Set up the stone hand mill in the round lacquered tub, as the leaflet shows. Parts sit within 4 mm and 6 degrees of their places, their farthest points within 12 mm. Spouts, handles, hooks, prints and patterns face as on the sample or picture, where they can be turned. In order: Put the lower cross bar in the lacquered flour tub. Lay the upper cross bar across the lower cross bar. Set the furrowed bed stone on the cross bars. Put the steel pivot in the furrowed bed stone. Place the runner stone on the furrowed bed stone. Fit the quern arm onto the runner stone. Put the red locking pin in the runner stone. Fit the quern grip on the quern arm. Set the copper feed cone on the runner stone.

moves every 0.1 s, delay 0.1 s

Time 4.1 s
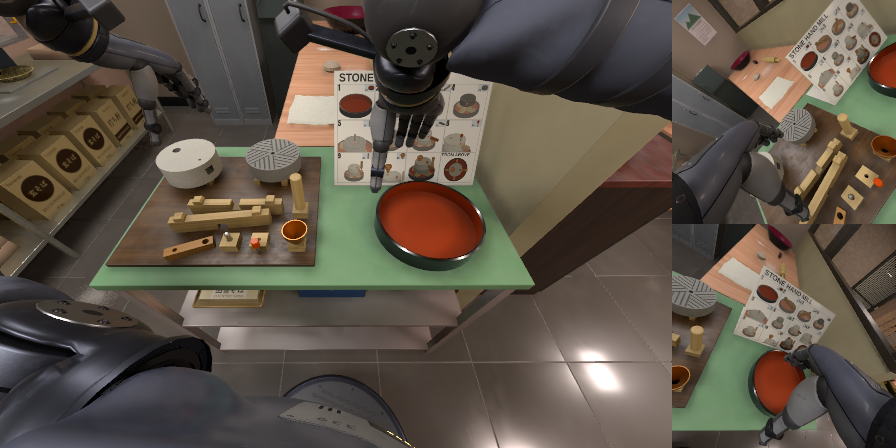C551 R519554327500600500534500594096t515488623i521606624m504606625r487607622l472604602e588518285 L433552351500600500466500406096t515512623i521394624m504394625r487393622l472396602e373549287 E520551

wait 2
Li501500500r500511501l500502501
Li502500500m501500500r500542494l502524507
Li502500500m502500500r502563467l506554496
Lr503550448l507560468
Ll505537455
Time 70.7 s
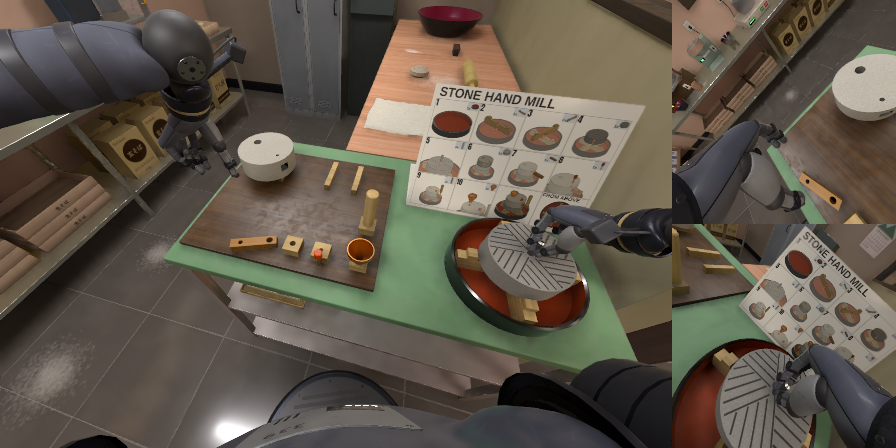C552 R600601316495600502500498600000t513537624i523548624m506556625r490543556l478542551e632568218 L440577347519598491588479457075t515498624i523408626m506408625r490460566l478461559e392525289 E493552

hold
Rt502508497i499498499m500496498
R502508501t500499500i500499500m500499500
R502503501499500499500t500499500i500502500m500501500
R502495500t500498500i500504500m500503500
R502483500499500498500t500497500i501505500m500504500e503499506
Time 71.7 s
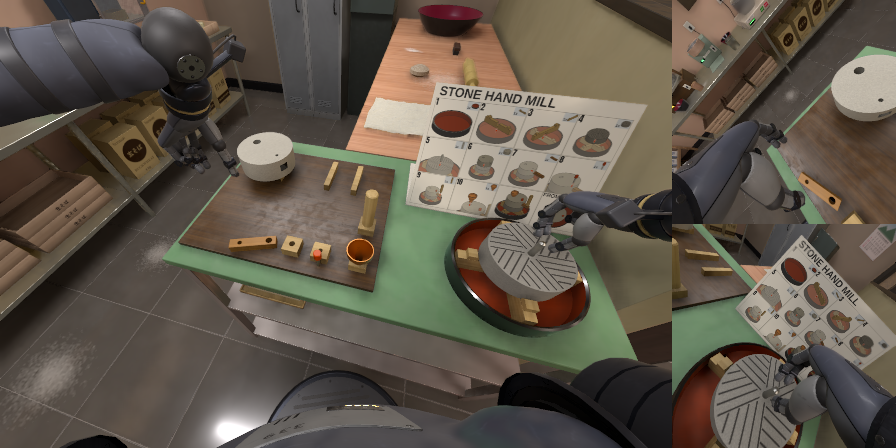C552 R600592316500600501500499600026t514526624i524566625m506568625r490541559l478539553e633567221 L440576347519598491588479457075t515498624i523408626m506408625r490460566l478461559e392525289 E493552

Rr500501504l500500502
Ri500499501r500501503l500500502
Rr500501503
Rr500500502l501500502
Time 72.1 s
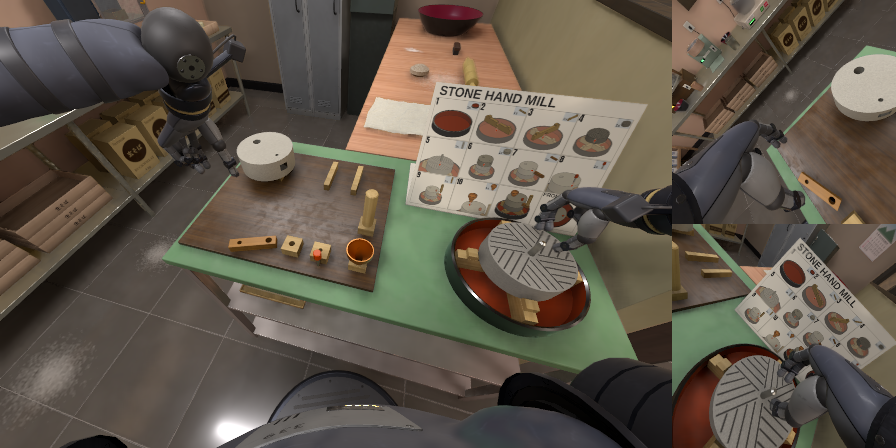C552 R600591316500600500500500600032t515523624i523571625m506570625r490542563l478539557e633566222 L440576347519598491588479457075t515498624i523408626m506408625r490460566l478461559e392525289 E493552

hold
Rr500499501l500500502
Rr500499501
R500500501l500500501
R500501506r500499501
R501502512
R501503514
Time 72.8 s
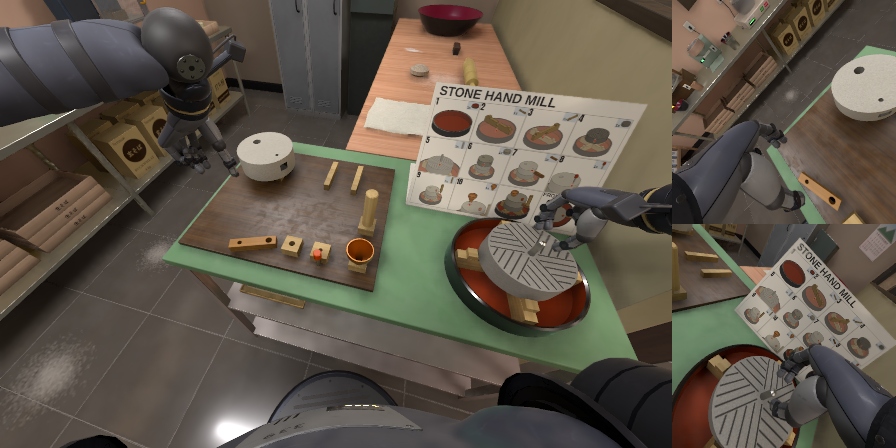C552 R600591317500600500500500600032t515523624i523570626m506570625r490540566l478539559e634566223 L440576347519598491588479457075t515498624i523408626m506408625r490460566l478461559e392525289 E493552

R501505513
R500507507
R500509502
R500509499
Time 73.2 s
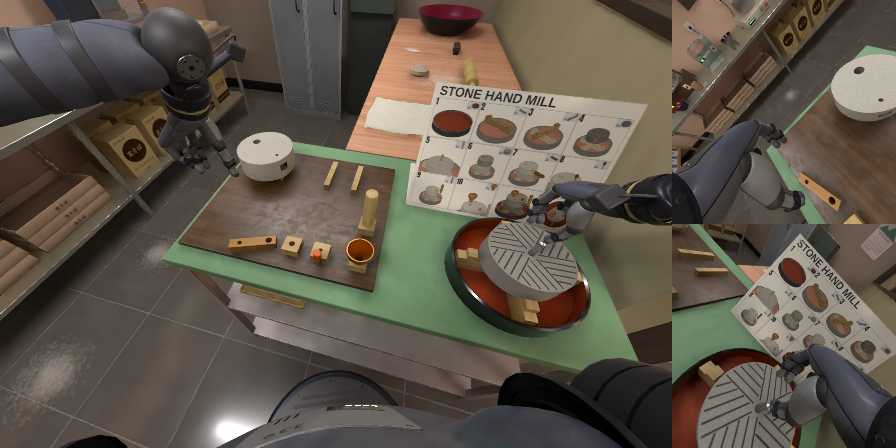C552 R601593322500600500500500600032t515523624i523570626m506570625r490540566l479539559e635563227 L440576347519598491588479457075t515498624i523408626m506408625r490460566l478461559e392525289 E493552

R500512498
R500516499
R501520499499500500500t502501501e498505495
R502522499
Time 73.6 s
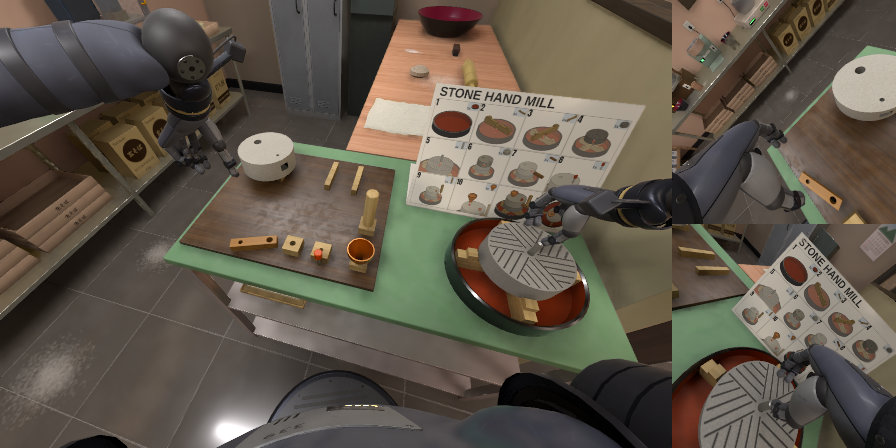C552 R601595322500600500500500600032t513523624i523570626m506570625r490540566l479539559e636563227 L441576347519598491588479457075t515498624i523408626m506408625r490460566l478461559e393525290 E493552

R502523499t503501501
R501521499
R501519499
R502519499
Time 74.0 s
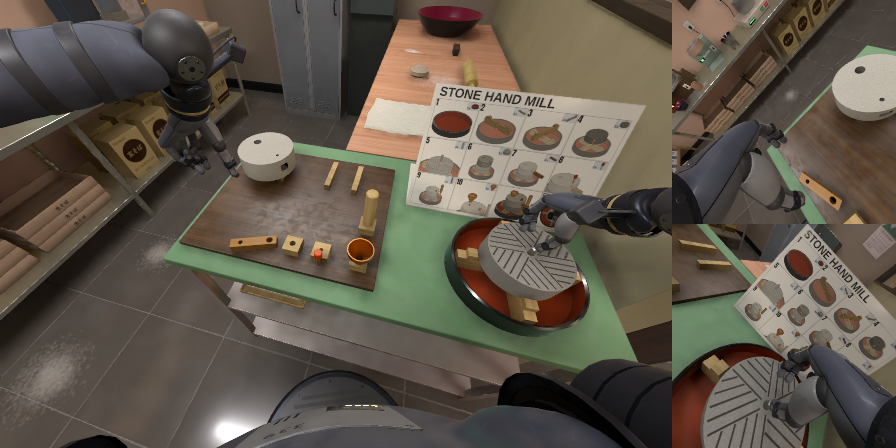C552 R601599322500600500500500600033t514523624i523570626m506570625r490540566l479539559e635564227 L440576347519598491588479457075t515498624i523408626m506408625r490460566l478461559e392525290 E493552

Rt504501502
hold
Rt505500502
hold
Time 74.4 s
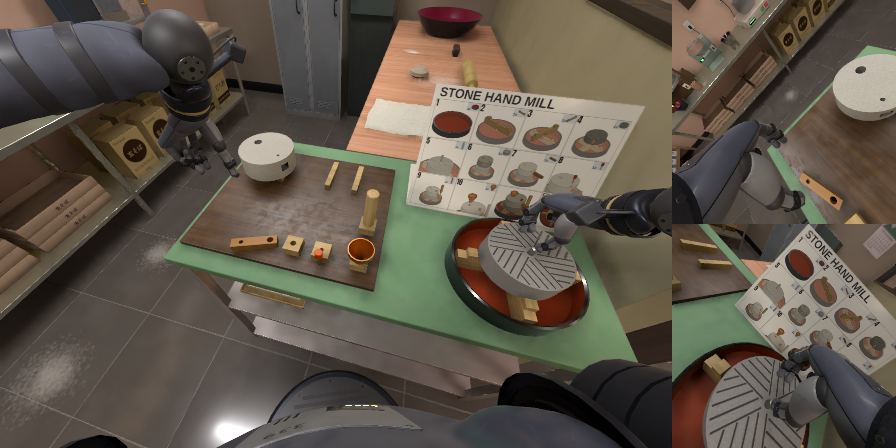C552 R601599322501600499500501600031t513524624i523570626m506570625r490540566l479539559e636564227 L441576348519598491588479457075t515498624i523408626m506408625r490460566l478461559e393525290 E493552

Rt505499502
Rt506499502
hold
R503518500 Lt500501500i501499500m500498500
R502510500t506498501 L502501506499499499500
R501501501t506494501i500504500m500504501 L501502509499498498500m500499500
R496490505500503501500t506483501i500512500m500513501 L499503511500496496500t500501500i500499500
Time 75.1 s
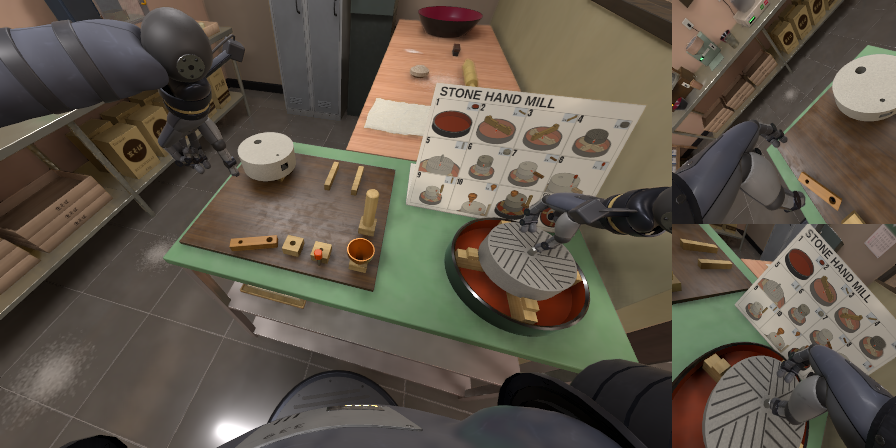C552 R601599321500600498500502600031t515524625i523571626m506570625r490540566l479539559e635563227 L440576348520597491588478458077t515499624i524407626m506407625r490460566l478461559e392525289 E493552

R486481510498506501500t505473499i500519500m500520500 L497503512500495494500
R470479519495512503500t498479499i500518500m500518500 L494504514499494493500
R458484528491518504500t495491499 L494506518499492491500
R452491535489521506500 L494507522500491490500
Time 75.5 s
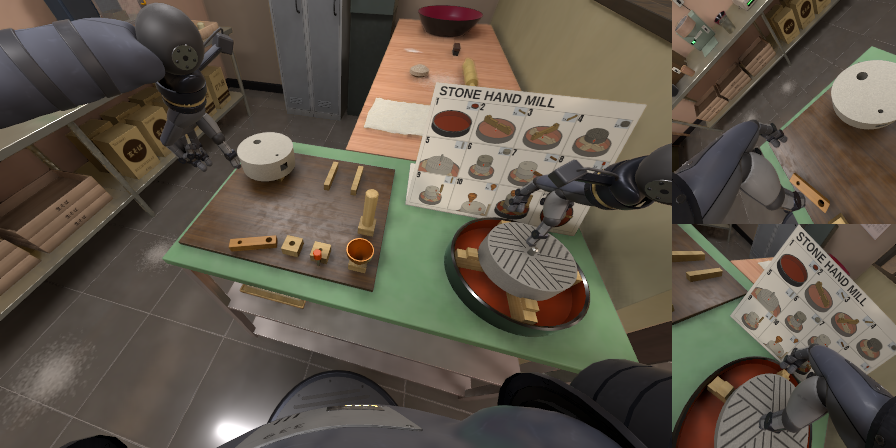C552 R591591327496600492514508599077t519499625i524591626m506591626r490540566l479539559e637558239 L439578354530595492589469466078t515500624i524407626m506407625r490460566l478461559e392527290 E493552

R449494537488522507500 L493507524501490489500
R447496535489522508500t499501500e474463577 L492506524501490488500
R447496534490523509500 L492507523501490488500
R448497535491523510500 L493507522502489489500
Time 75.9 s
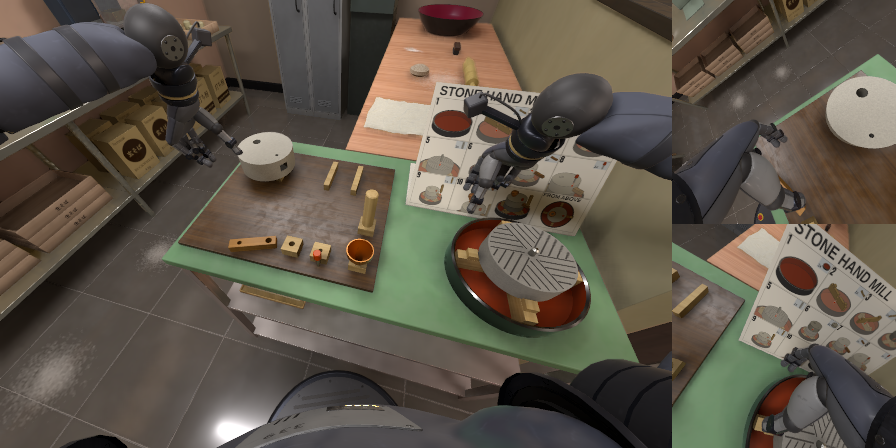C552 R568589342480596479543528586078t515500625i523593626m506593626r490540566l479539559e631541275 L436580364547588498586454479078t515500624i524407626m506407625r490460566l478461559e392532291 E493552

R449500535492523511500 L494507523503489489500
R449501534493523512500 L494507524503490488500
R449500533494522513500 L494507523503490488500
R449501533495522513500e462497533 L493507522504489489500
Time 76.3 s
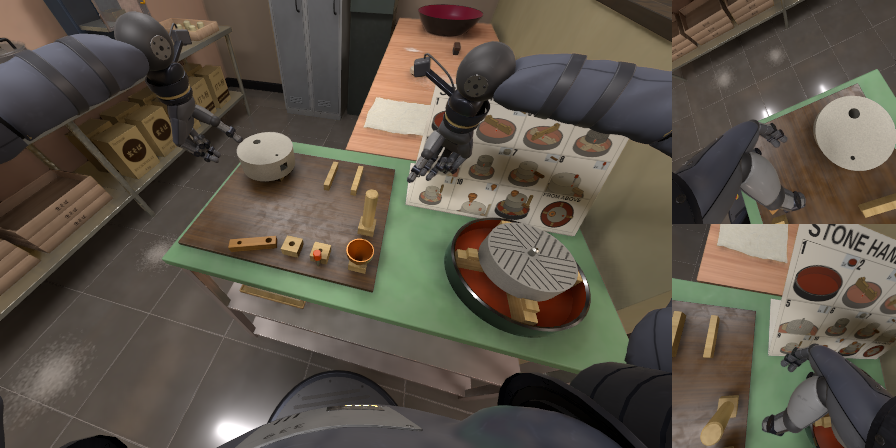C552 R544588358457587478563547562078t515500625i523593626m506593626r490540566l479539559e614534298 L434583375561578510579439490078t515500624i524407626m506407625r490460566l478461559e393537293 E493552

R449501533496523513500e462499529 L493507523505489489500
R449502532498523513500e463503526 L494507523505490489500
R449502532499522514500e464506523 L494507523505490489500
R449503532500522514500 L494507523505489490500
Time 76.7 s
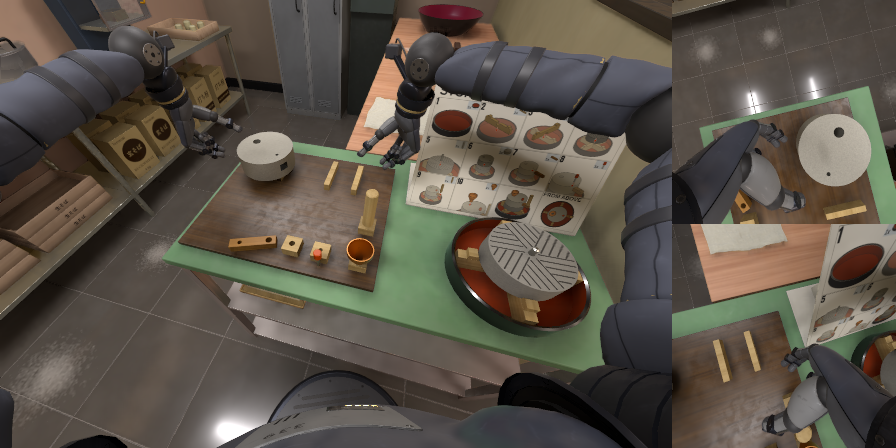C552 R520588373435575492569563535078t515500625i523593626m506593626r490540566l479539559e597533312 L432585386571566525568427498078t515500624i524407626m506407625r490460566l478461559e394542295 E493552

R449503532501523514500 L495508523505489490500
R448503531502523514500 L495507522506489490500
R448503531504523514500 L494507522507490491500
R447504531505523514500 L495506520507491491500
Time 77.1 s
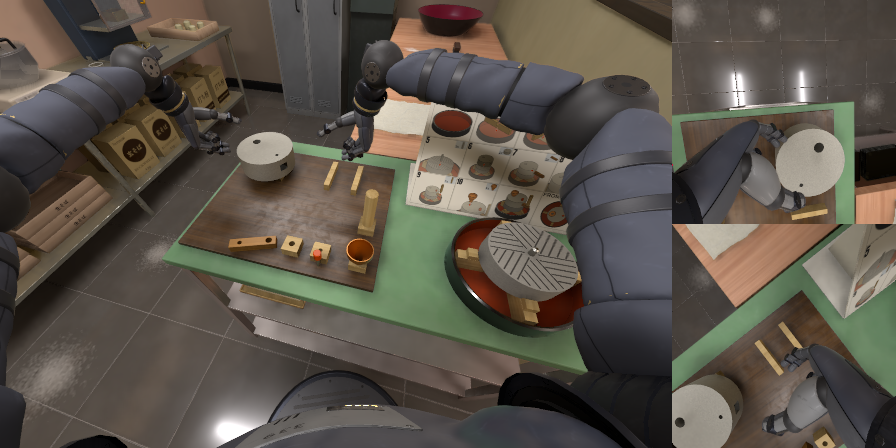C552 R496589388422560518562577513078t515500625i523593626m506593626r490540566l479539559e579538321 L429588397574551542556417502078t515500624i524407626m506407625r490460566l478461559e396547297 E493552

R448504531506522513500 L496506518506492492500
R451504529507521511500 L497505515505493494500
R457504525507519510500 L498504512504494495500
R468502519506514507500 L498502508503495497500
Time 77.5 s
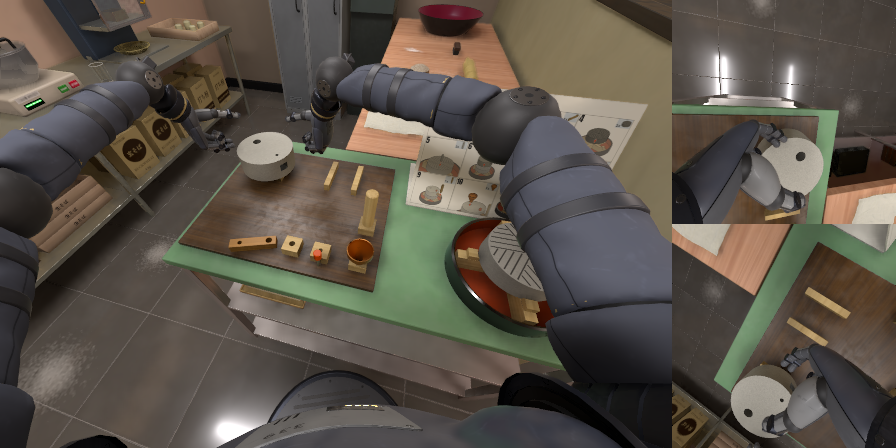C552 R474590402423543548549587501078t515500625i523593626m506593626r490540566l479539559e558542325 L428590405574539555546411500078t515500624i524407626m506407625r490460566l478461559e398552298 E493552

R480501512504509504500 L499501505502497498500
R491500506502505502500
L501500501
hold
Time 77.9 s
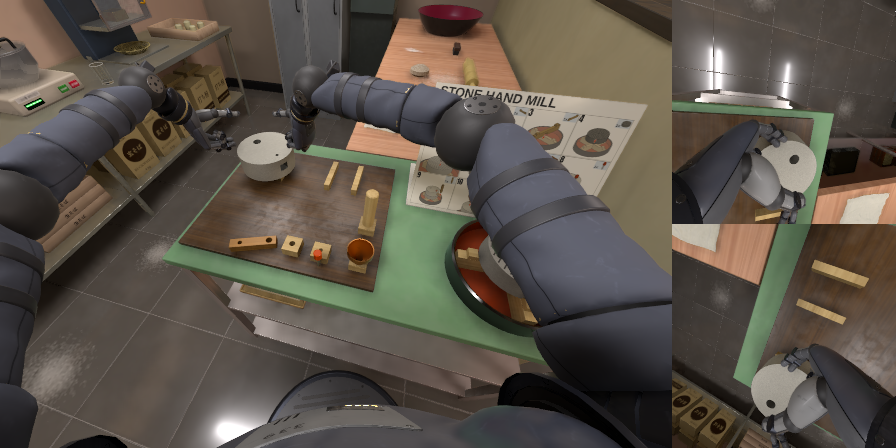C552 R466591407428536559544590499078t515500625i523593626m506593626r490540566l479539559e546545325 L427591408573536558544410500078t515500624i524407626m506407625r490460566l478461559e399553299 E493552

hold
hold
R500499500 L500500499
hold
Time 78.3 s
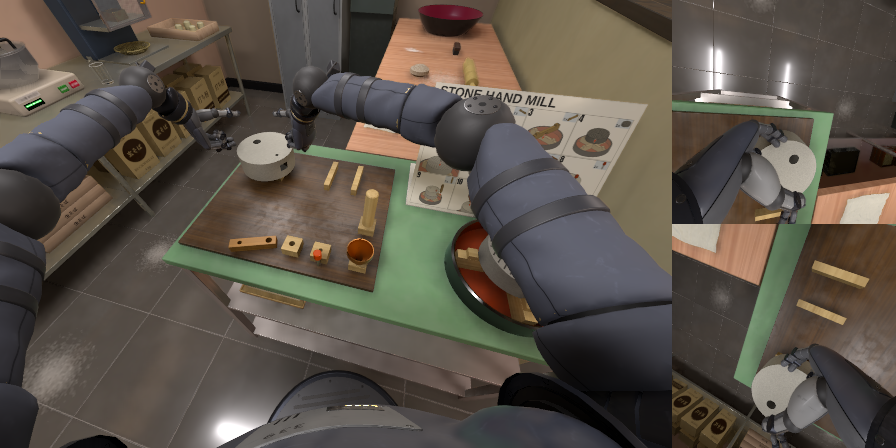C552 R466591407428536559544590499078t515500625i523593626m506593626r490540566l479539559e546545325 L427591408573536558544410500078t515500624i524407626m506407625r490460566l478461559e399553299 E493552

hold
R500508500 L500508500
R500517500 L500517500
R500526500 L500525500
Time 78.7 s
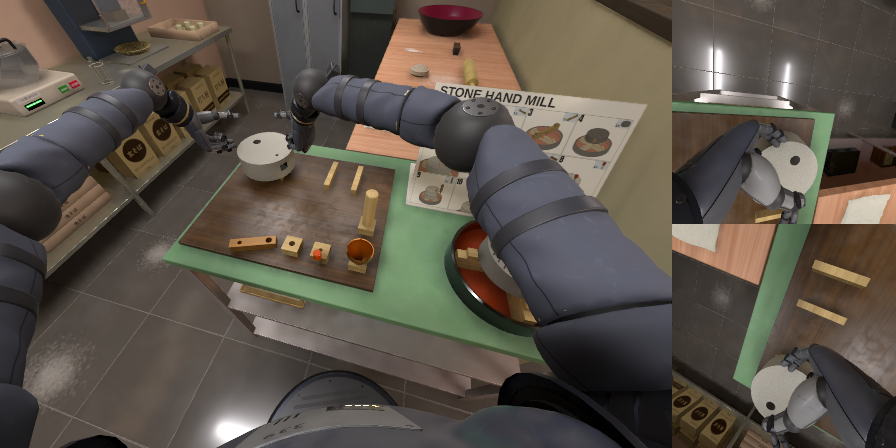C552 R466593408427536559544590500078t515500625i523593626m506593626r490540566l479539559e546545325 L427593408573536558544410500078t515500624i524407626m507407625r490460566l478461559e399554299 E493552

R500531501m500502500 L501532501
R497540501m499509501 L503541501m499490501
R494545501m499520503 L505546502m499480503
R490542500m498523503 L508543503m498476503
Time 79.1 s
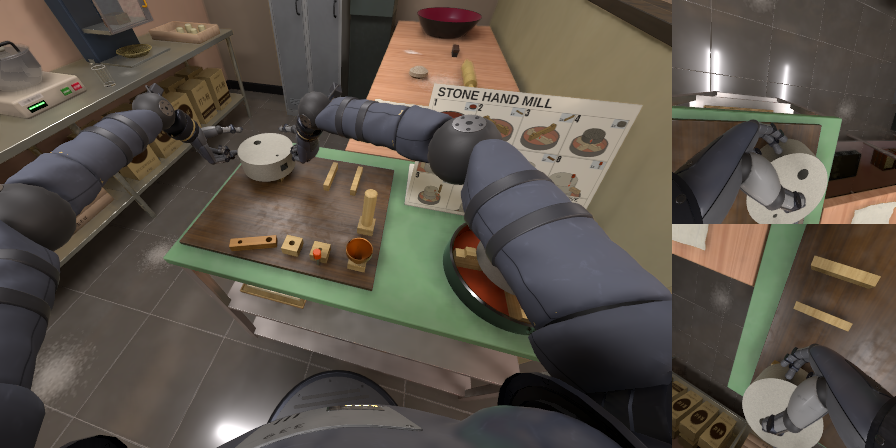C552 R466605408428536559544590500075t515500625i523593626m507586625r490540566l479539559e545551326 L426605408573536559545411500075t515500624i524407626m508413624r490460566l478461559e399559300 E493552

R493520502 L506521503m497490500
R493506497m500499500 L509506497m499501500
R491503497m500499500 L512505497m499500500
R493503502m500498500 L507505501m499501500
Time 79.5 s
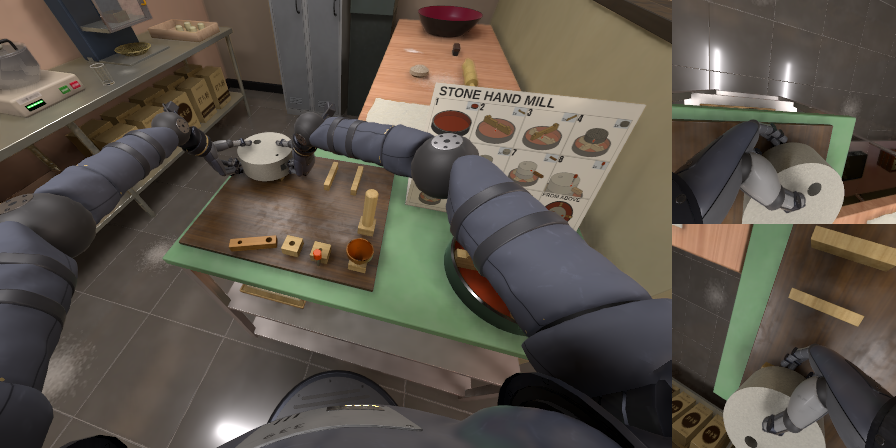C552 R463613408428536559544590500079t515500625i523593626m506595626r490540566l479539559e540557325 L430613408573536558544410499080t515500624i524407626m507404626r490460566l478461559e402564301 E493552

Lm499500500
hold
Rt500502500i500497500m499496500 Lt500496500i500503500m499503499
Rt500509500i500491500m500495500 Lt500495500i500509500m500504500
Ri500496500m500495500 Lt500495500i500504500m500505500
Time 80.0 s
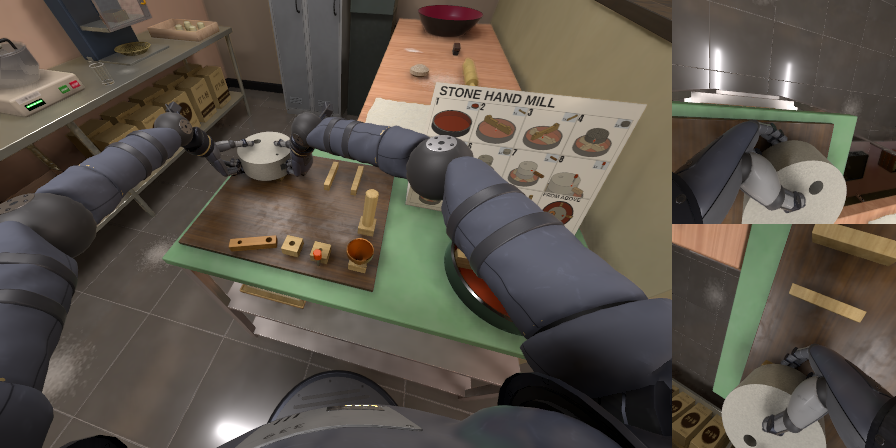C552 R462613408428536559544590500077t515500625i524593626m506592626r490540566l479539559e538558324 L431613408573536558545411500076t515499624i524407626m506409625r490460566l478461559e402564300 E493552

Rt500503500i500502500m500495500 Lt500495500i500499500m500504500
Rt500505500i500496500m500497499 Lt500492500i499504500
Rt501523498i499486500m500489498r500501498l500500498 Lt501474498i499513500m500511498r500499498l501499498
Rt502540493i498477499m499482496r500500497l501500497 Lt502458492i498522498m499518496r500500497
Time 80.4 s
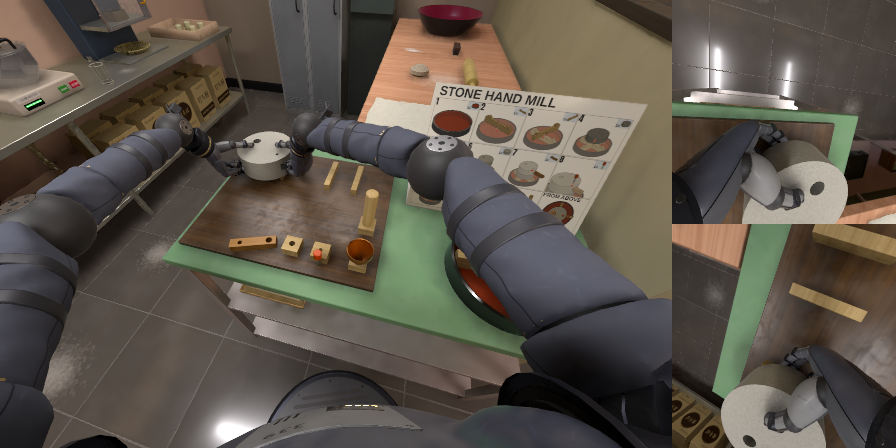C552 R462614408427536559544590500068t515506625i524591626m506586626r490540566l479539559e539558323 L431614408573536558544410500068t515495624i524410626m506415625r490460566l478461559e403564300 E493552

Rt503544490i498475498m499480495r500500497 Lt503454490i498523498m499519496r500500497l501500497
Rt503545489i499473497m500477495r500500497l501501497 Lt502456489i499523497m500520495r500500497l500500498
Rt502541490i499474497m500479495r500500497 Lt501464493i500520498m500517496r500500497l500500498
Rt501536492i499478498m500482496r500500497l500500498 Lt500471496i500516499m500513498r500500497l500499498
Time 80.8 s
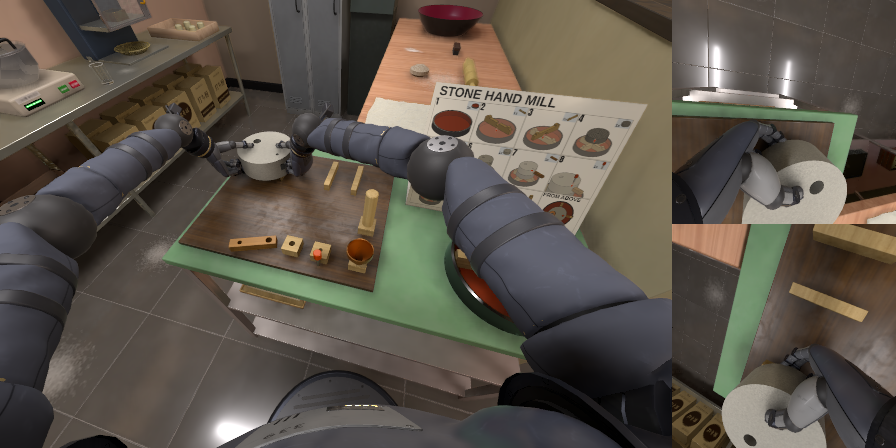C552 R462613408427535559543590500063t516509625i523589625m506584625r490540562l479539556e539558323 L431613408573535558543410500062t516492624i523413625m506417625r490460562l479461556e402565299 E493552

R500500500500500499500t500528495i499483499m500486497r500500497l500500498 Lt499479498i500511500m500509499r500500497l501499498
Rt499520498i500487500m500490499l500500498 Lt499484499i500508500m500506499l500499498
Rt499514499i500490500m500493499r500501497l500501498 Lt498488499i501506500m500504499r500499497l500499498
R500499500t498510499i500492500m500495499l500501498 Lt498491500i501505500m500503500l500499498
R500498500t498507500i500494500m500497500 L501499500t499486499i500507500m500505499
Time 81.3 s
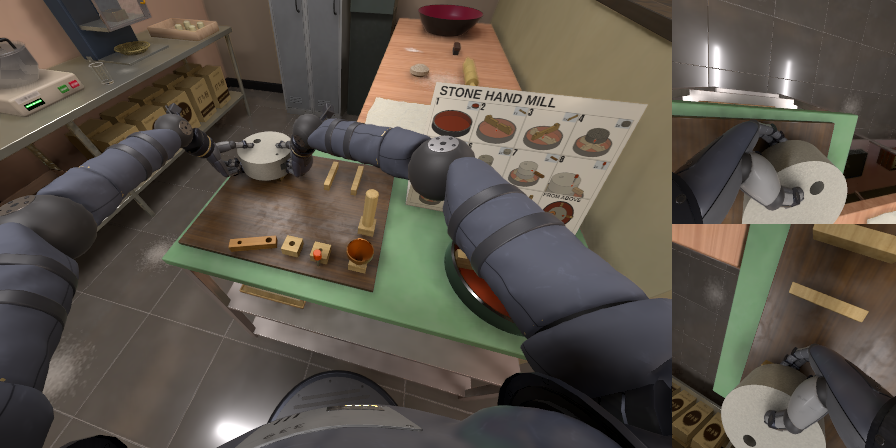C552 R462614408427535559543590500064t516507624i524589625m506584625r490541557l479540552e539558323 L431614408573535558543410500064t516494624i524413625m506416625r490459558l478459553e402565299 E493552

R500493500t498509500i500493500m500496500r499502500l500501500 L500494500t499480499i499509500m500508499r500499499
R500486500t499515499i500489500m500493499 L501487499t500476498i499512500m500510499l500500499
R502476499501498500500t500522498i499483500m500487498 L503477496501498501500t500478498m500511498r499498499
R507467496501496500500t501527496i499476499m500480496 L507467491501495501500i499517499m500515497
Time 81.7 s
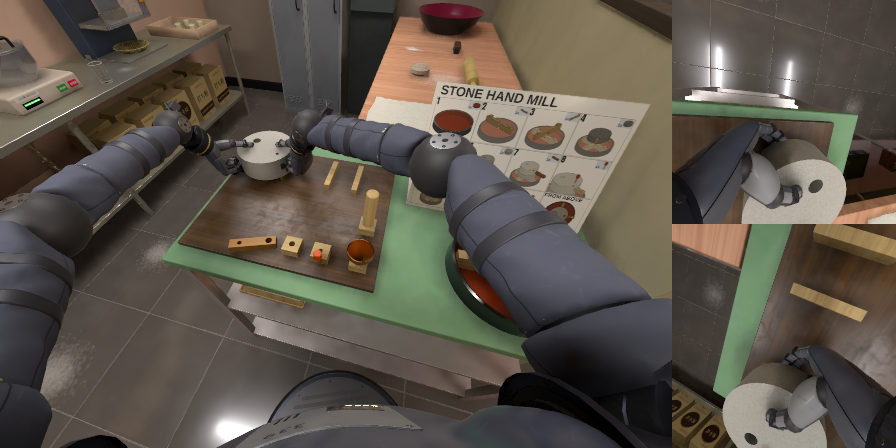C552 R462612407427536558544590499064t515511624i524593625m506588626r490543557l478541552e540557322 L432612406573536558544410501064t515489625i524409625m506413626r490458556l478458551e402563298 E493552

R516461489502492500500t502526496i499478500m500481497r500500499l500500499 L516460480502491501500t499480497i499523499m500519496
R525460483502487499500t501522497i500480500m500483497e541476504 L524459467502488502500t499479497e472470483
R530464480501484499500t500519497i500481500m500485497 L530464460501485501500t499480497i500520499
R530469481501483500500t499516498i500482500m501486498r500501499 L532468459501484501500m501517497
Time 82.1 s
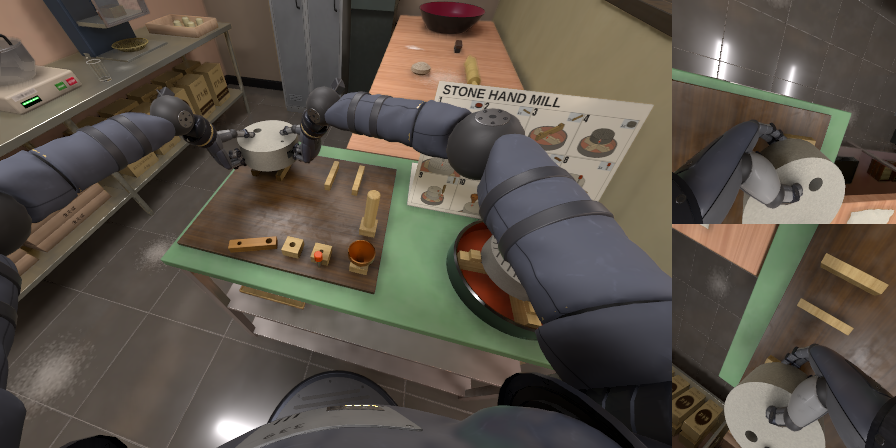C552 R469599403419535547543590506063t516513625i523593625m505588626r490542556l478542551e553549323 L439599398563536569543410508064t516489625i523408625m505413626r489457556l478458551e393554292 E493552

R529475483501483499500t499514498i500483500m501487498 L533475461501483502500t498481498i500519500
R527478485501483499500t499513498i500484500 L533478464501483501500t498482498i500518500m501515497
R527479484501482499500m501487498 L533479464500483501500t497484498i500517500m500514498
R526479482502482500500t500514498i500483500 L534478462500483502500t497485498m500513498
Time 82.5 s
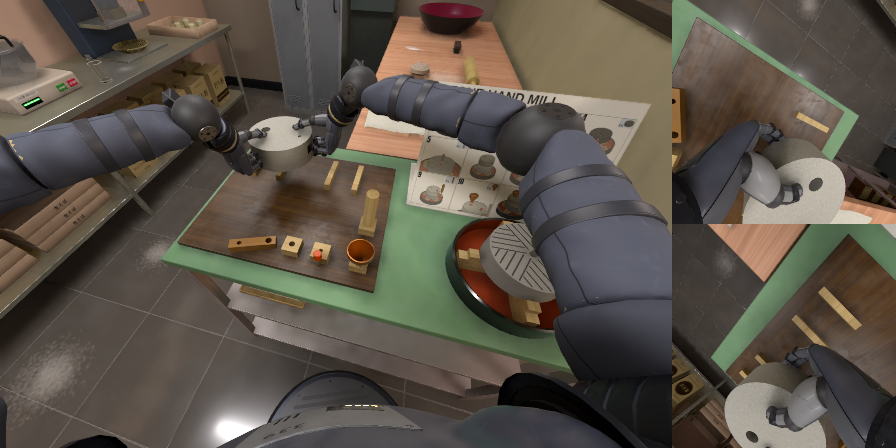C552 R480591396410535524540590516063t515513624i523594625m506588626r490543556l478541551e569547323 L452591383543535583539410518064t516489625i523408625m506413626r489457556l478458551e389545289 E493552

R526479481502483500500t500516498i500481500m500485498 L535479461501483502500m501515497
R525480482501483499500t500517498 L536481462500483501500t498484498
R524482483501482499500 L536483464500482501500t498483498i500519500m501516497
R523484482501482499500 L535485465500482502500
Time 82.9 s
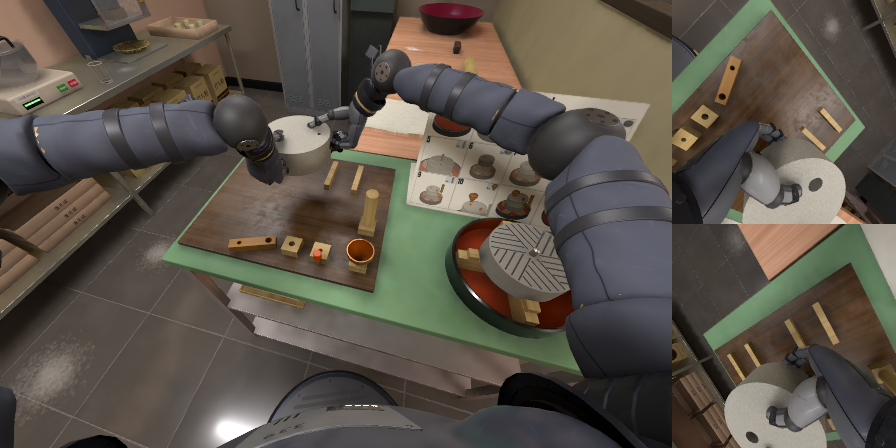C552 R490584388406535500534590526063t515513624i523594625m505588626r490543556l478541551e580547321 L467584369520535591533410528064t515489624i523407625m506413626r489457556l478458551e397540296 E493552

R522485481501483499500 L536485465500483502500
R522485481502483500500 L537485464499483502500e546487518
R521486480502482500500 L538487465499483502500e551488516
R520487481502483500500 L537489466500483502500e552491513
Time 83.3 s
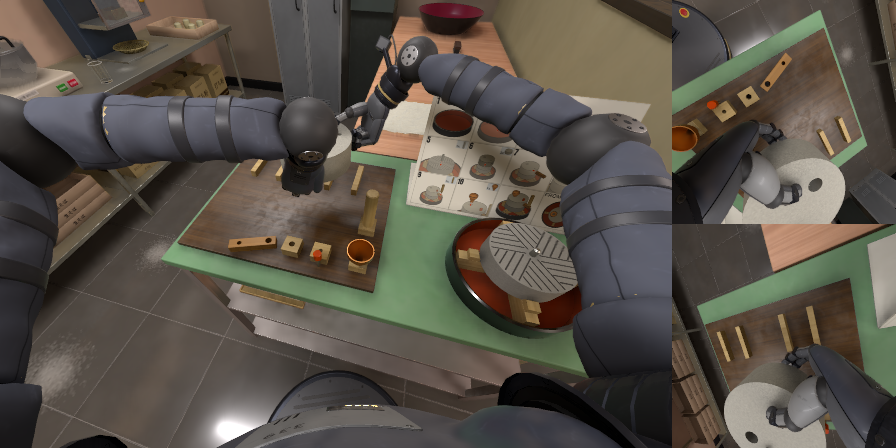C552 R500580380410534475525591534063t516513624i523594625m505588626r490543556l478541551e586548318 L482580355495536593525410536064t515489624i523408625m506413626r489457556l478458551e415536304 E493552

R518490481501484499500 L535491468500484502500e551484507
R516493482501485499500 L531494472499486501500e548477501
R512496486502489500500 L523497478499489501500e536484499
R507499490502493500500 L514500484499493501500e523497500
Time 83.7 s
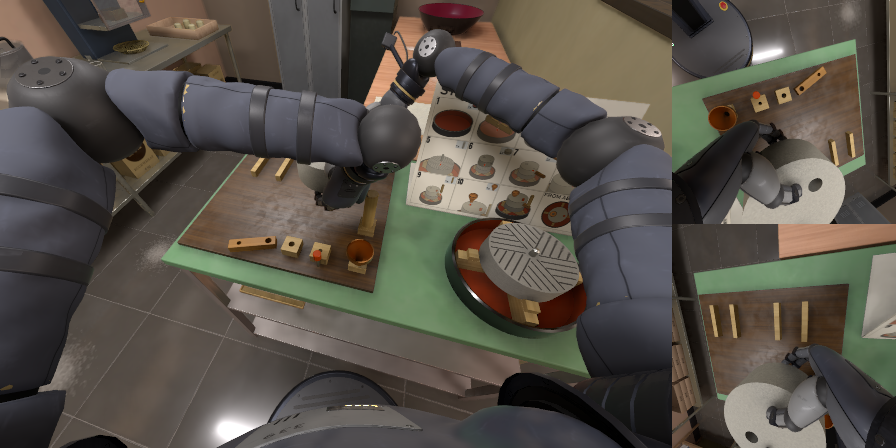C552 R508579372418534454516591539063t515513624i523594625m505588626r490543556l478541551e589548317 L496578344474535590517410540064t515489624i523408625m506413626r489457556l478458551e437529308 E493552

R502499495t499517498m501485497 L505501491e510501500
R500497498 L500498495499499501500e503500500
L498496496e500499500
R500495498 Le499499500
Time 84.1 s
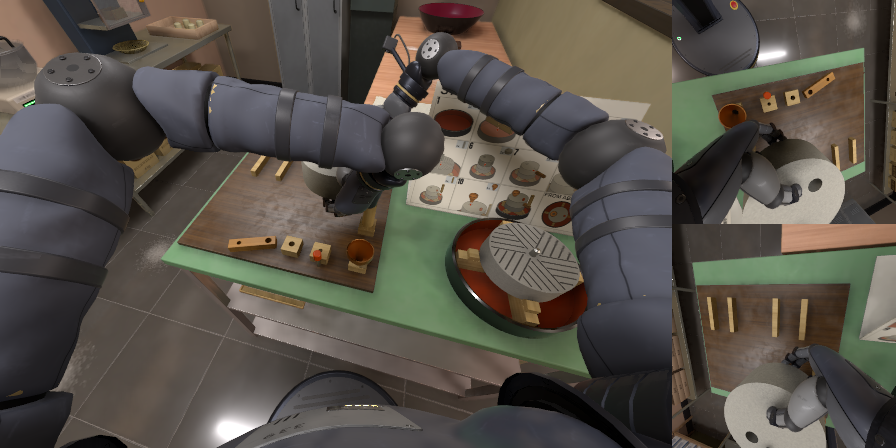C552 R509579370420534451514591540063t515513624i523594625m505588626r490543556l478541551e590549316 L499579342469535588515410541064t515489624i523408625m506413626r489457556l478458551e444529308 E493552

hold
hold
hold
B500500495
B500500485
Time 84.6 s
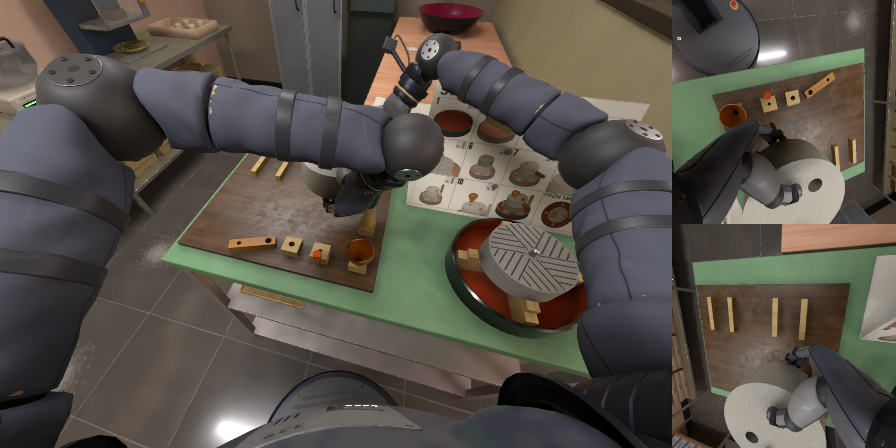C552 R509580370420534451514591540063t515513624i523594625m505588626r490543556l478541551e590549317 L498580342469535588515410541064t515489624i523408625m506413626r489457556l478458551e444529308 E493552

Rt499516498i501482500m501486498 B500500473
R504495498 L502496496 B500500462
B500500452
B500500444
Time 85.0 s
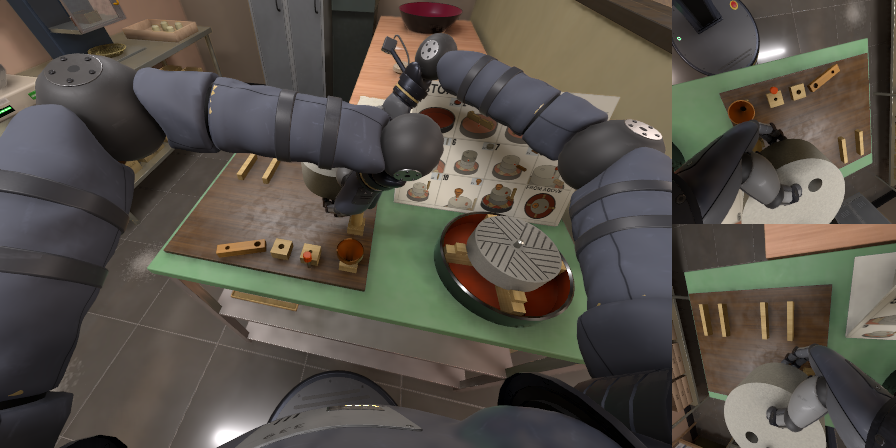C552 R509580370420534451515591540063t515513624i523594625m505588626r490543556l478541551e590549317 L499580342469535588515410541064t515489624i523408625m506413626r489457556l478458551e444529308 E493552

B500500437
R501495498 L500496495 B500500431
L500496495498501501500 B500500427
B500500424
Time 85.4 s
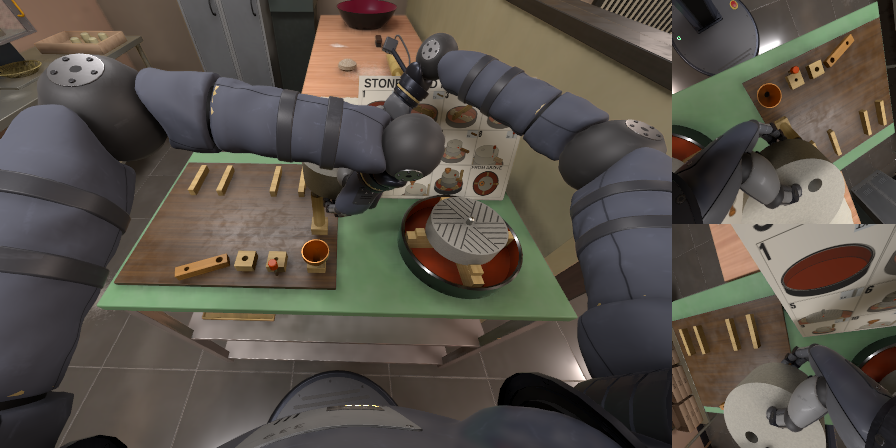C552 R509580370420534451515591539063t515513624i523594625m506588626r490543556l478541551e590549316 L499580342469535589515410541064t515489624i523408625m506413626r489457556l478458551e445529308 E493552

B500500423
B500500424
B500500427
B500500431
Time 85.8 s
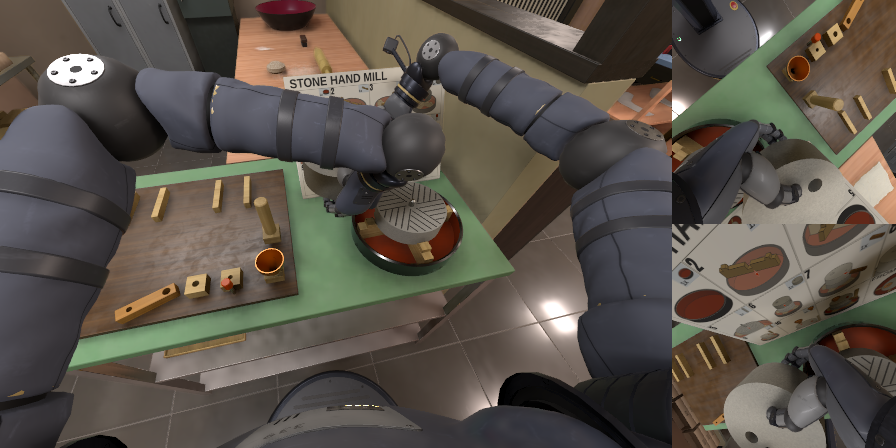C552 R510580370420534451515591539063t515513624i523594625m506588626r490543556l478541551e590549316 L499580342470535588515410541064t515489624i523408625m506413626r489457556l478458551e444529308 E493552

B500500437
B500500445
B500500453
R498494498 B500500463
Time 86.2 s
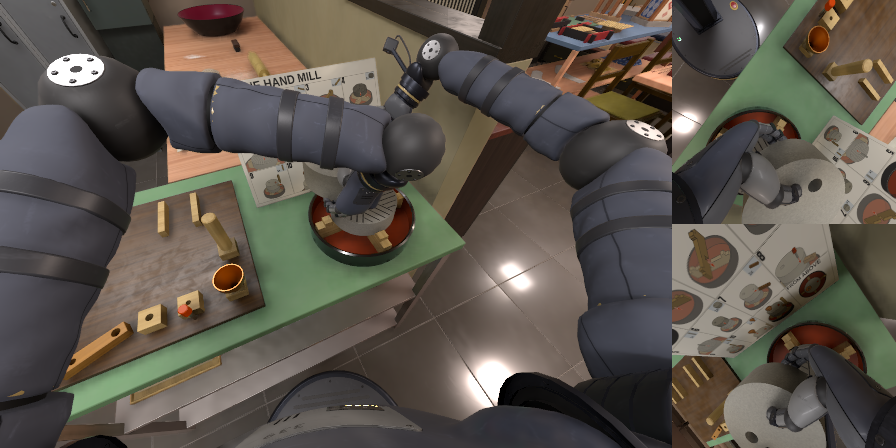C552 R510580370420534451515591539063t515513624i523594625m506588626r490543556l478541551e590549316 L499580342470535589515410541064t515489624i523408625m506413626r489457556l478458551e444529308 E493552

L497496496 B500500473
R497495498 B500500484
R496495499 L496496496t498483498i500520500
Rt499517498i500481500m501485497
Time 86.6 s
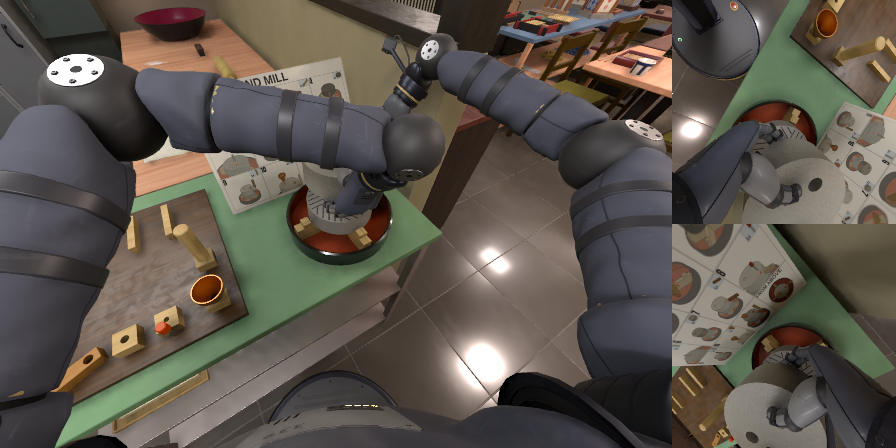C552 R509580370420534451515591539063t515513624i523594625m506589626r490543556l478541551e590549317 L499580342470535588515410541064t515489624i523407625m506413626r489457556l478458551e444529308 E493552

hold
R502495499 Lt497482498i500521500
Lm500517497
Lt497481497i500522499m500517496
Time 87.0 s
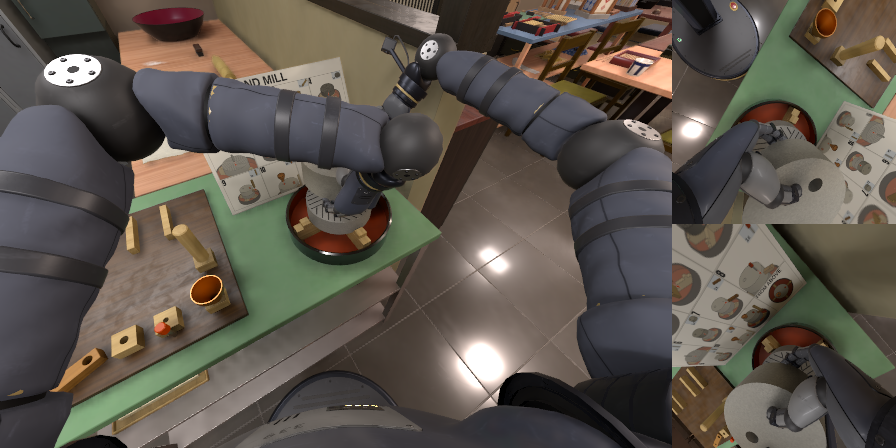C552 R509580371420534451515591539063t515513624i523594625m506589626r490543556l478541551e590549317 L498580342470536588515410541064t515489624i523408625m506413626r489457556l478458551e444529308 E493552

Lt498478497i500523499m501518496
Lm501518496
Li500520500
Lt498479497
R501495498500500500500 L501496497499500500500
Lt498480497i500522499m500517496
hold
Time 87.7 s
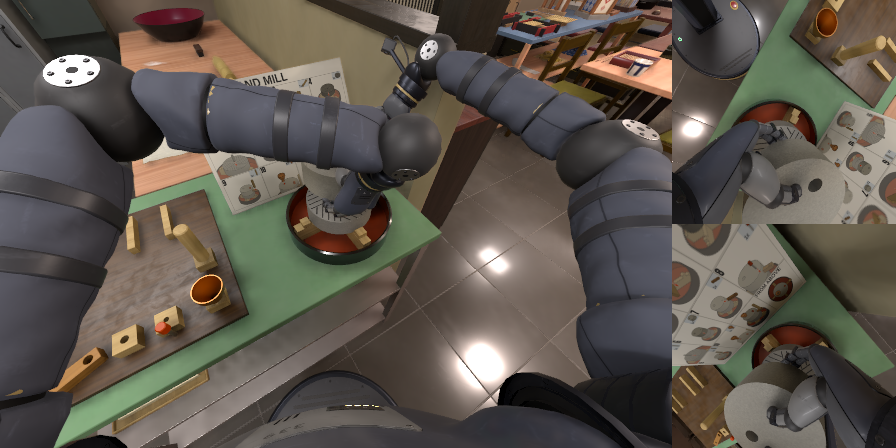C552 R509580371420534450515591538063t515513624i523594625m506589626r490543556l478541551e590549318 L498580342470535589514410541064t515489624i524408625m506413626r489457556l478458551e444529309 E493552

L501497499498500502500t498481498i500519500
Lt498482498m501516497
Lt498483498i500518500
hold
Rt500516498i499482500 Li500519500
Li500520500
L501496497
L502496497
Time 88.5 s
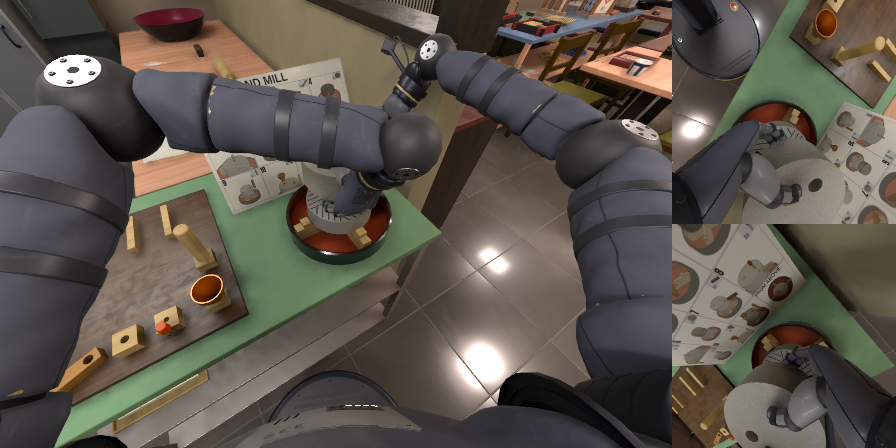C552 R509580371420534450515591538063t515513624i523594625m506589626r490543556l478541551e589549318 L498580342470536588515410541064t515489624i524408625m506413626r489457556l478458551e444529309 E493552

hold
hold
R502501500 L501501497
R502506500502500500500 L501507497t497482498i499521500
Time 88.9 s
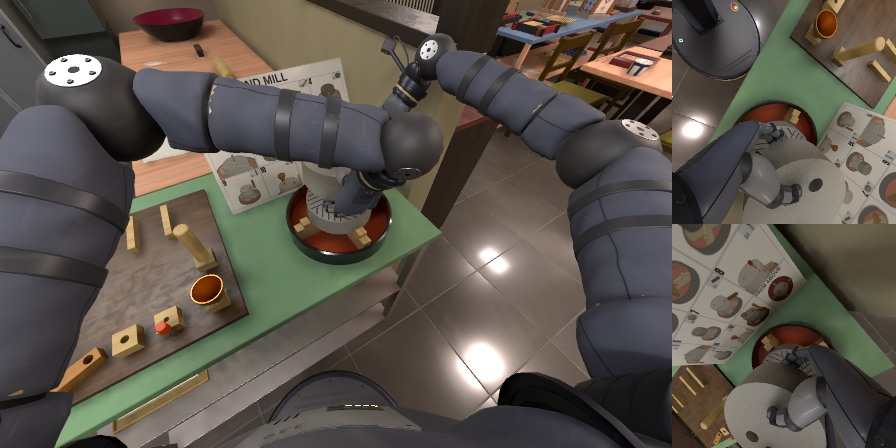C552 R509580371420534450514591538063t515513624i523594625m506589626r490543556l478541551e590549318 L499580342470536588515410541064t515489624i524408625m506413626r489457556l478458551e444529309 E493552

R502513499 L501513497
R501515499 L502515497500500502500t498480497i499522499m500517496e501515503
R501513498502500500500 L502514496t498478497i500523499m500518496e501520504
R500507498 L501508496t499477497e500516503
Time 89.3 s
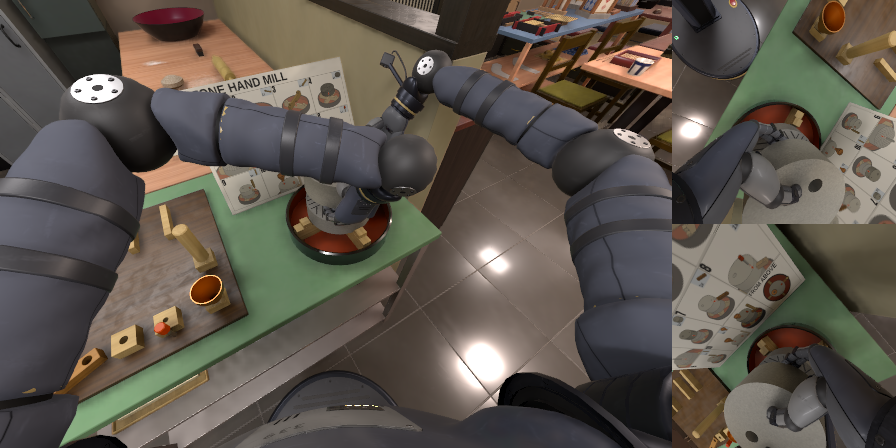C552 R509587370420533450514591538063t515513624i523594625m506589626r490543556l478541551e590552317 L499587341470535589515410541064t515489624i523408625m506413625r489457556l478458551e444533309 E493552

R499499497 L499501495t498478497i500520499e500506501
R499496496 Lt498479497m501517496
hold
Lt498481498i500519500m500516497
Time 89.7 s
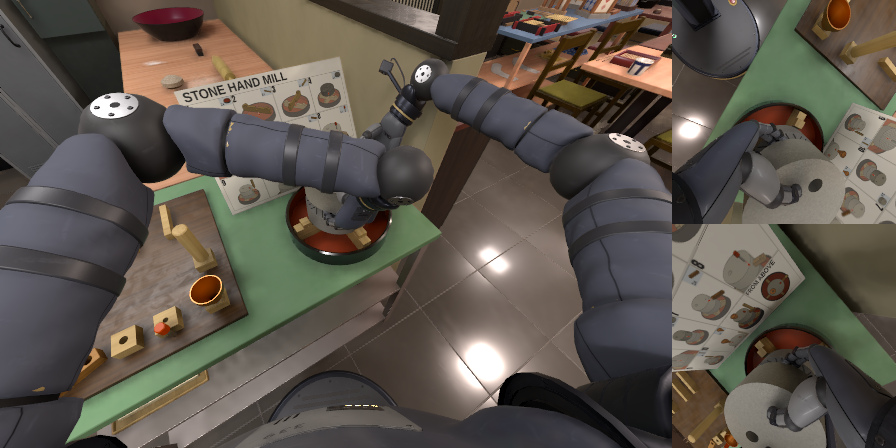C552 R509589370420533450514591539063t515513624i523594625m506589626r490543556l478541551e590554317 L499589341469535589515410541064t515489624i524408625m506413625r489457556l478458551e444538310 E493552

Lt498482498i500518500m500514497
Lt498483498
Lm501515497
Li500519500m501516497
hold
R500499497 L499500495t498482498i500520500
